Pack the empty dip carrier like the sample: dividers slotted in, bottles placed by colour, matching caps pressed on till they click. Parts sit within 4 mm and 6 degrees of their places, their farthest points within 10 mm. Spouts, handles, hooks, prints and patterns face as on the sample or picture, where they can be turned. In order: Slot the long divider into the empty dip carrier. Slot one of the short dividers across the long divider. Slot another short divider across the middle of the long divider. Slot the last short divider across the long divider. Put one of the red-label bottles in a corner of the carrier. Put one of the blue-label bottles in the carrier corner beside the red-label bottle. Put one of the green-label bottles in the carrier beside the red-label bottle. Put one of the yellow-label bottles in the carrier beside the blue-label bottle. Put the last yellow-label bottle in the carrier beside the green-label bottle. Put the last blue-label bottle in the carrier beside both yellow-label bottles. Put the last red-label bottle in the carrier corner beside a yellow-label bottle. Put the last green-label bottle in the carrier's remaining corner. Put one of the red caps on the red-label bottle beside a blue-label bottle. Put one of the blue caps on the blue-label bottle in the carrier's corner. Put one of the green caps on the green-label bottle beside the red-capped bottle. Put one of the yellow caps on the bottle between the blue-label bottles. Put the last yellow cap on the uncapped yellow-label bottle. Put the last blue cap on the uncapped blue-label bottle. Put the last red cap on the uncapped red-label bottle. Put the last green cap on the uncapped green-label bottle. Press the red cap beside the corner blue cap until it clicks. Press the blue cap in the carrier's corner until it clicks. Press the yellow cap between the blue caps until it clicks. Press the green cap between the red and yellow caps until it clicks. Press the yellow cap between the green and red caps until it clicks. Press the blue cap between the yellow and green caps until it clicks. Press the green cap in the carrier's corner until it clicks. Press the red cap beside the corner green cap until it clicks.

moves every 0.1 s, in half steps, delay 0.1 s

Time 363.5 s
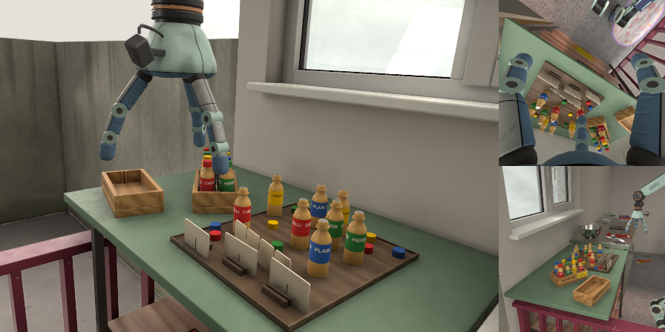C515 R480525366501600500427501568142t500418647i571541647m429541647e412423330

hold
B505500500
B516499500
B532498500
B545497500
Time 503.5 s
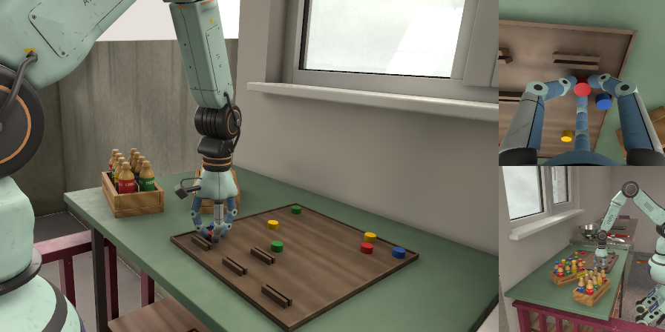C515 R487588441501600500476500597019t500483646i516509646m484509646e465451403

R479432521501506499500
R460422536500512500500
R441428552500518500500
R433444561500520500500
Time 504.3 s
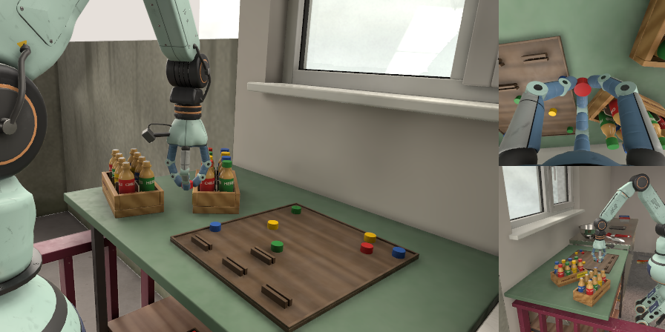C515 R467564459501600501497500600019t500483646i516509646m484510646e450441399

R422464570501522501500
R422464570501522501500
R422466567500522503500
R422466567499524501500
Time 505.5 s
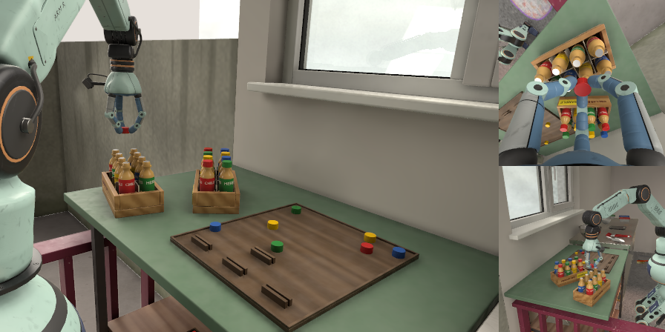C515 R416543504501600500546500589019t500483646i516509646m484510646e426459421

R474550523
R489548509
R499530501
R500510500
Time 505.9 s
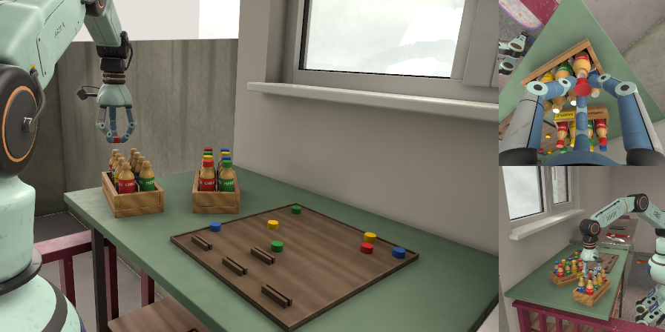C515 R409553510500600500552500586019t500483646i516509646m484509646e422469427

hold
R500500500
R500502500
R501508499
R500516497499502499500
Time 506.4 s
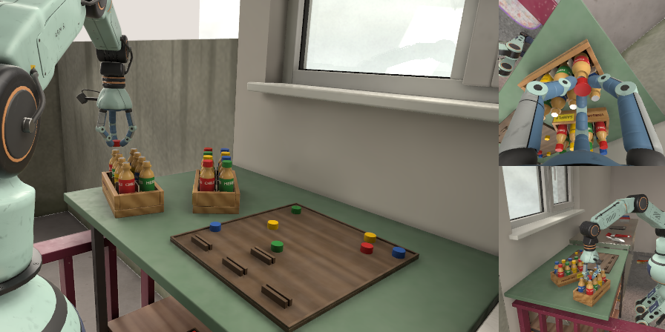C515 R409555510500600501552499586019t500483646i516509646m484509646e422469427

R499518499
R499518501
R500516500
R500512500
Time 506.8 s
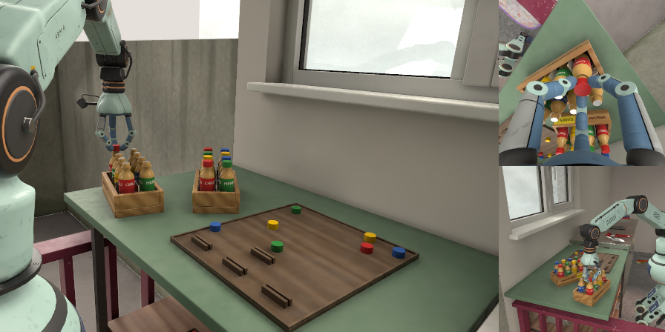C515 R409558510501600500552500585019t500483646i516509646m484509646e422470428

R500508500
R500506500
Ri485491492m515492492
hold
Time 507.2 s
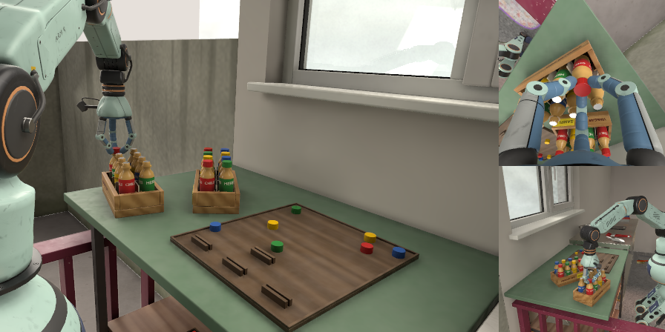C515 R409560510501600500552500585019t500483646i516509646m484509646e422471428

hold
Rt500506498i492495497m507496497
R500502500t500499500i499500500m500499500
Rt500498500i502501500m498501500
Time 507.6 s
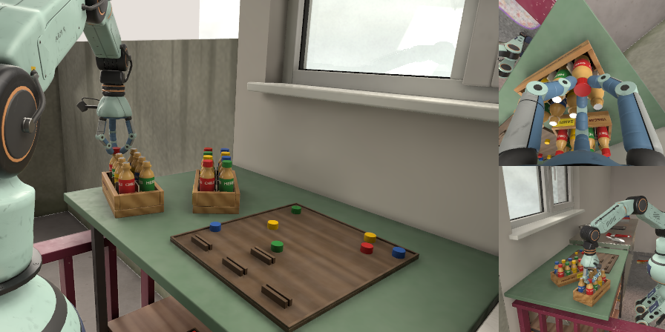C515 R409560510501600500552499585020t500483646i516509646m484509646e422471428

R500502500t500496500i503502500m496502500
R500500500t500493500i506504500m494504500
R500494500t500492500i507504500m493504500
R500476500i504503500m496502500
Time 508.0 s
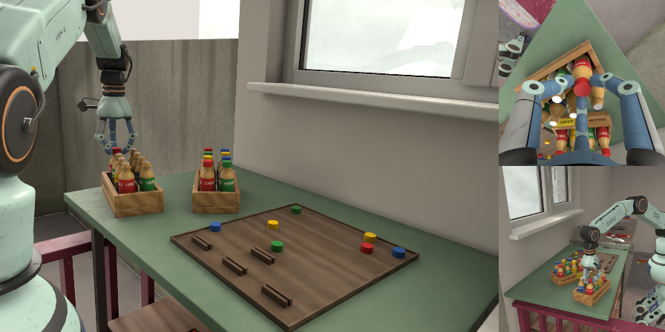C515 R409560510501600500552500585030t500477646i520512646m479512646e422471428

R501460499
R508448494500498500500m500500501
R520446486
R544456469500496500500
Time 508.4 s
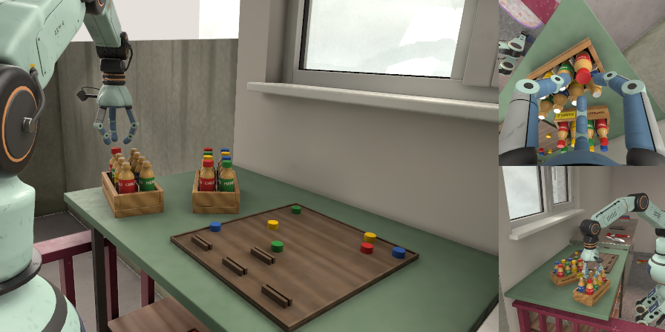C515 R410551509501600500551499586038t500473646i523514646m476513646e422467426

R565474454500494500500
R579494444500494500500
R583510440500494500500
R584520438499492499500
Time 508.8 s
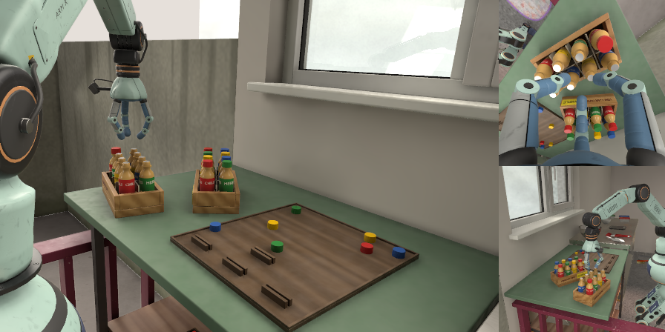C515 R425547498500600501548499588038t500473646i523514646m476513647e429456418

R583524440499492499500
R584526438499494499500
R583526440500494500500
R584526438500492500500
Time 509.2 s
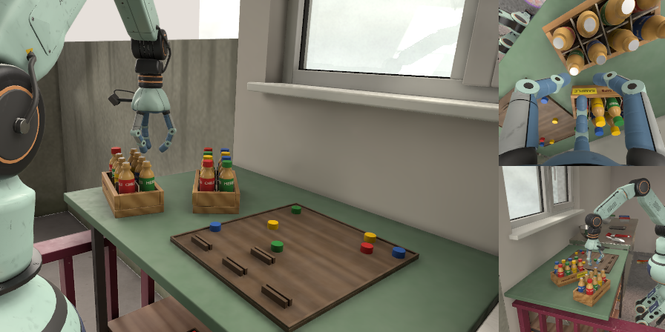C515 R443552485501600501543499590038t500473646i523514646m477513647e438448410

R583526440499492499500
R583526440499494499500
R582524441500494500500
R582526441500492500500
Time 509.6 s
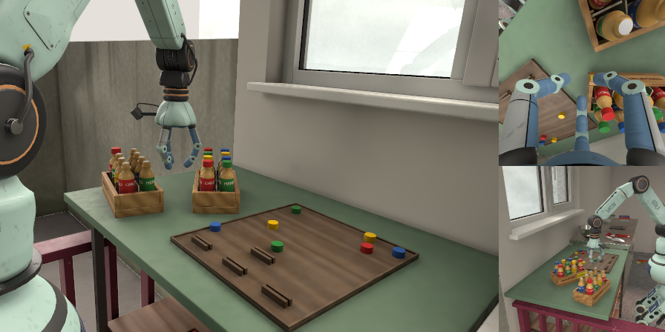C515 R461558472500600501538499592038t500473646i523514646m477513647e446444404

R582530441499492499500
R580540443499494499500
R575550446499494499500
R561566455499494499500
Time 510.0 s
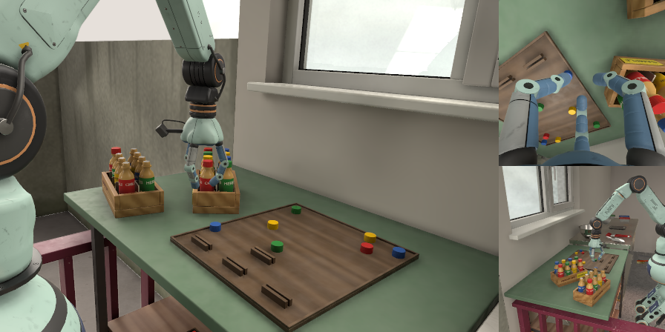C515 R478566459500600501533499594038t500473646i523514646m477513647e454443400

R546578466
R526572480501498499500
R509554492
R501528499
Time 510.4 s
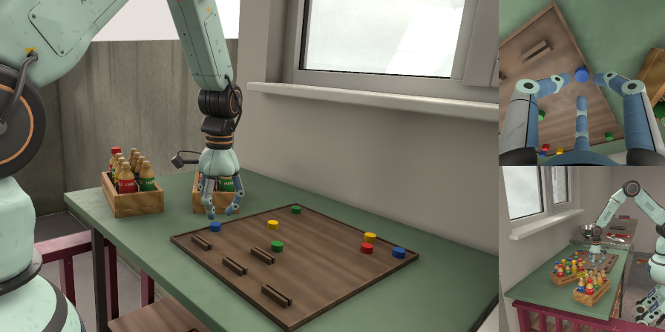C515 R487581453501600501530499595038t500473646i523514646m477513647e462450403

hold
hold
hold
R500514500497500500500t500504501i497498501m505497500
R499528501
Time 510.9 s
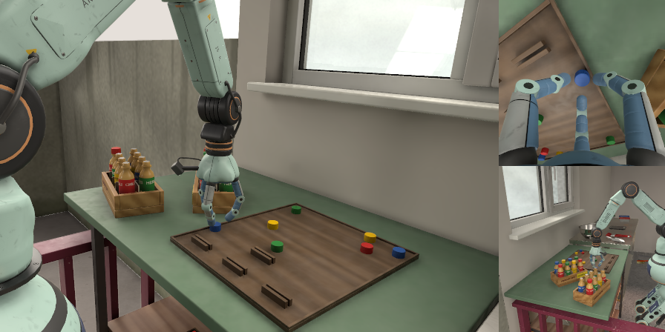C515 R487583453501600501530499595038t500473646i523514646m477513647e463452405

R499528501t500504500i496498500
R500518500500498500500t500506500i495497500m505497500
R500508500t500506500i495497500m505497500
Ri500499500m505497500
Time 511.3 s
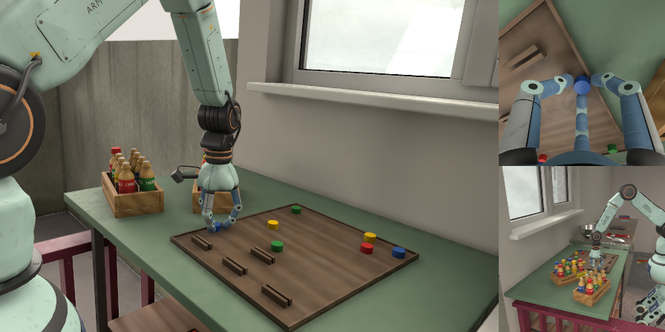C515 R487588453501600500530500595028t500478647i520512647m481510647e464455408

Rt500503500m503499500
Rt500505497i493496496m507496496
Rt500506497i490494496m508496496
hold
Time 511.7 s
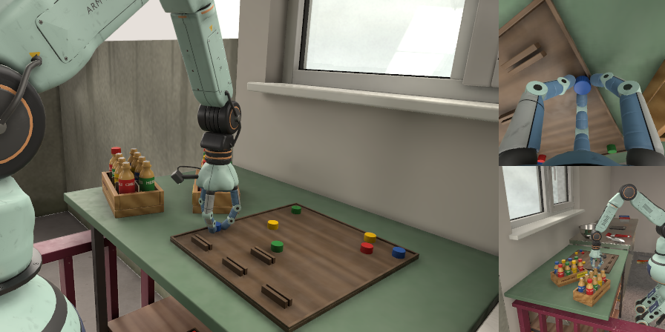C515 R487588453501600500530500595024t500481647i519511647m484509647e464455408

Ri491495497m507496496
R501500499t500506497m509495496
R500480500t500507497i490495496m510494495
R495456503t500508496i489494495
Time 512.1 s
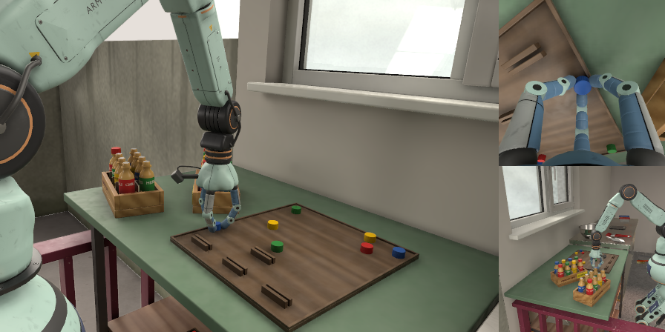C515 R487588453501600500530500595021t500482646i518510646m485509646e464455408

R483428517i488493494m510493494
R468416530
R452420548500498500500i489493495m511494494
R440436559t500510496i488492494m512494494
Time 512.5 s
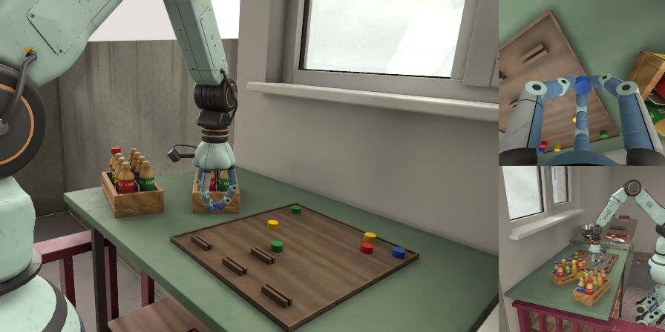C515 R483574456501600500530500595020t500482646i517510646m485508646e459448403

R430450566499498501500t500512495i487491493m514493493
R428460569499496501500t500510496i488492494m512493494
R426466571t500509496i489492495m511494494
R425466572501498501500i490493495
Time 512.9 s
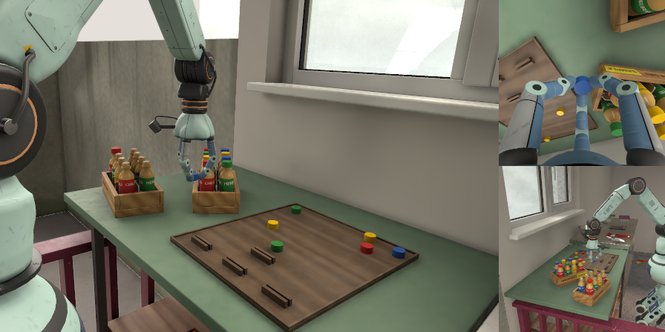C515 R469562470501600499528500596020t500482646i517510646m486508646e451446405

R425468572501496501500i489492495
R425468572i489493495m510494495
R423468571i488493494
R425468572501498501500t500511495i486492493m512492493
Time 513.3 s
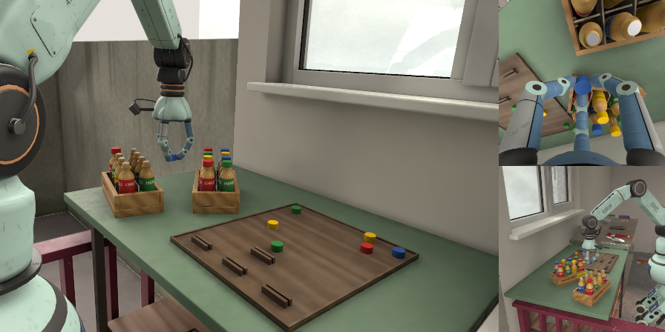C515 R452555486501600499526500597020t500482646i518510646m486508646e443450411

R425468572501496501500t500509496i488492494m511493494
R425470572500496500500t500511495i487491493m512492493
R422476573500496500500t500509496i489492494m511494494
R423486571t500511495i487491493m512493493
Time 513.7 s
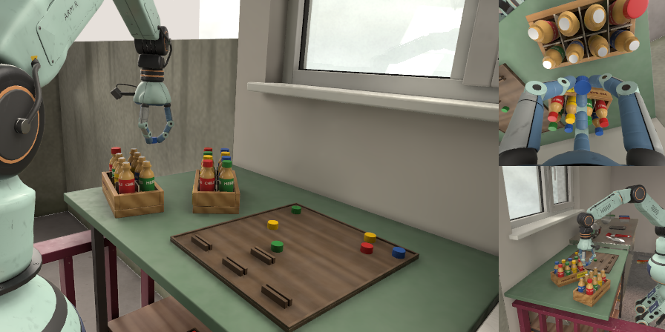C515 R436548502501600499524501597020t500482646i517510646m486508646e435458420

R436506563501498501500t500512494i485491492m514492492
R452528548t500513494i484490492
R472542529
R487544512t500508496i490493495m509494495
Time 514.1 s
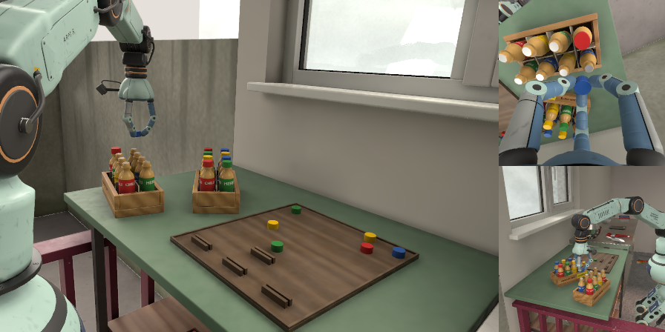C515 R422549515500600499522501597020t500482646i517510646m486508646e427474430

R496528504
hold
Rt500509496
hold
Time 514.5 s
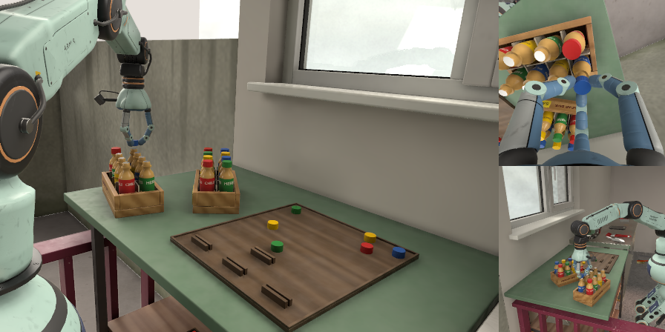C515 R420555517500600500522500597020t500481646i517510646m485508646e426478432

hold
R501504499501498499500
R501510499
R501516499
R500518500
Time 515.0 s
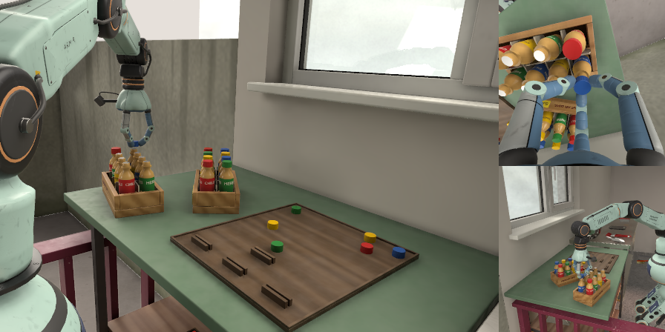C515 R420556516501600500521500598020t500482646i517510646m485508646e426477431

R500514500
R500510500501500501500
R500508500
R500506500
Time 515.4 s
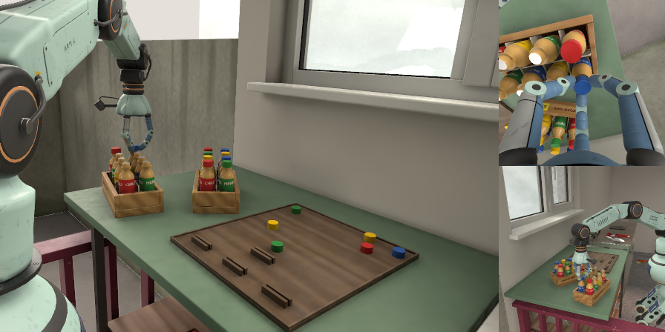C515 R420559517500600501521499598020t500482646i517510646m485508646e426478432

R500504500
Ri490492495m510495496
hold
R500502500
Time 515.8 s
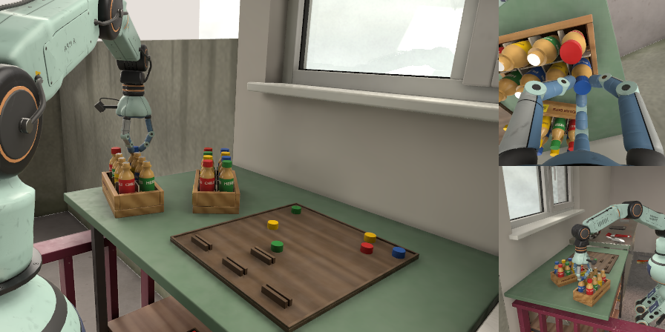C515 R420559517500600501521499598020t500482646i517510646m485508646e427478432

hold
hold
R500502500t500505499i495496498m505497498
R500504500t500501500i499500500m500499500
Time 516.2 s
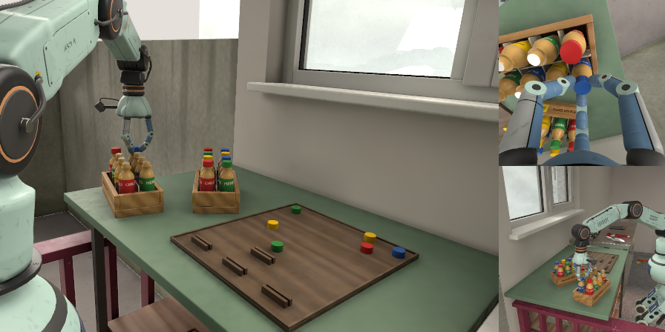C515 R420559517500600501521499598020t500481646i517510646m486508646e427478432

Rt500498500i502501500m498501500
Rt500496499i504502500m496502500
R500500500t500493500i506503500m492505500
R500492500t500492500i506504500m492505500
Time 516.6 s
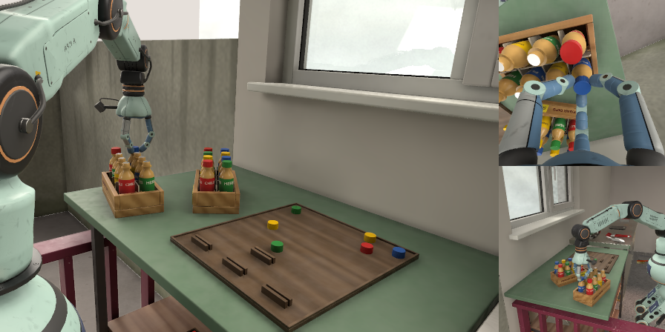C515 R420560516500600501521499598026t500478646i520511646m483509647e427478432

R500474500t500496500i503502500m495504500
R501458501t500499500
R510440498
R524432494500498500500
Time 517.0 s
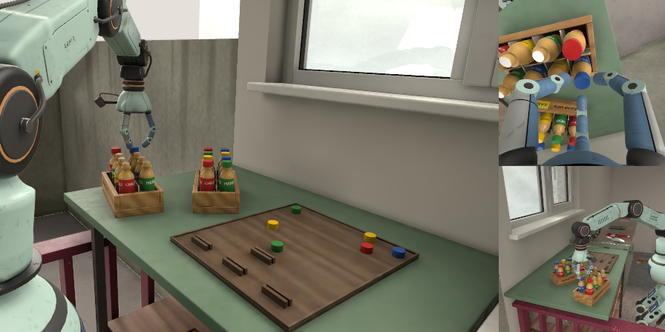C515 R421555517500600501521499598038t500473646i524514646m477514647e427476431

R552440487500494500500
R578458481500492500500
R596482476499490499500
R605500475500488497500
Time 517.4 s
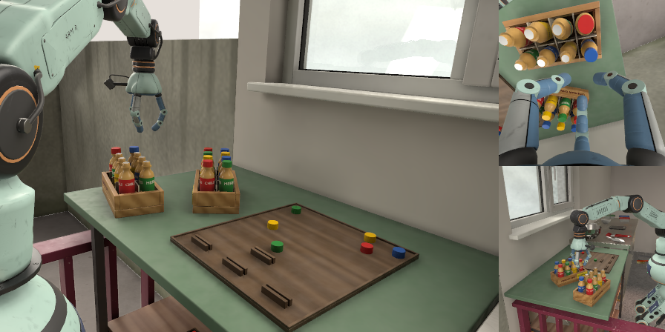C515 R431543514500600501518499598038t500473646i524514646m477514647e432469427

R608512475501488499500
R607518472501490499500
R607520472501490499500
R606518474499488499500
